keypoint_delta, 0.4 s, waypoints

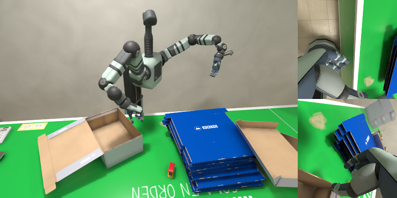R -70 593 737, 6 99 -16, 98 -2 21, 24, tips 13 14 105, 13 65 106, 5 36 62, -8 34 55. L 468 497 1178, -56 20 -80, -13 -98 -16, 68, tips 13 1 104, 17 -79 106, 4 -80 105, -11 -80 102. Base. Camera 766, -1 53 85, 100 1 0

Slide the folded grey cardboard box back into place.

R428532598517491466510495486t500500500i501500500m500500499r500500500 L501501500500503501499495499t500500500m500499500r500500500
